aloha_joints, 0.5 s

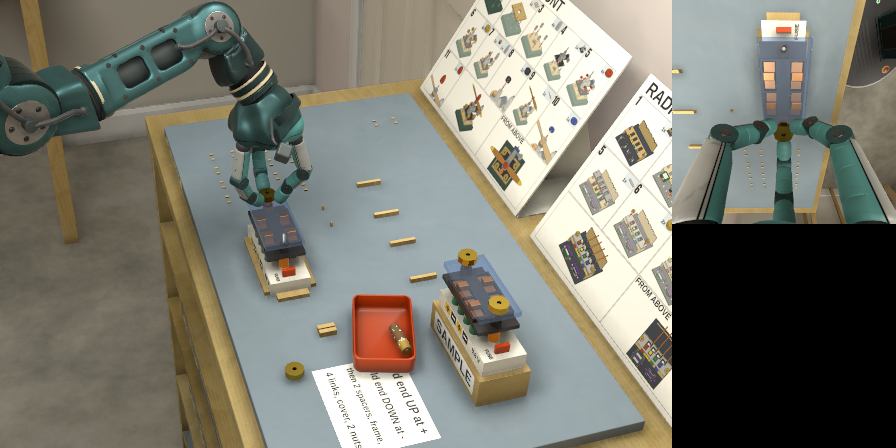R joints 4 23 78 -31 -76 -127, 544 -90 938, 0 1 -100, -56 83 1, 18, tips 0 -18 151, 14 8 151, -15 9 152. Torso joints 824. Base. Camera -174 -954 1737, 56 57 -61, 72 -69 2
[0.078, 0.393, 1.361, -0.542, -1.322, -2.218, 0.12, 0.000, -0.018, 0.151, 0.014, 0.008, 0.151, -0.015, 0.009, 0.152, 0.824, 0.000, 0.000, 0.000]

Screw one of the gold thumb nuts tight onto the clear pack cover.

[0.060, 0.683, 0.847, -0.634, -1.832, -1.173, 0.02, 0.000, -0.011, 0.148, 0.005, 0.003, 0.146, -0.004, 0.003, 0.146, 0.824, 0.000, 0.000, 0.000]
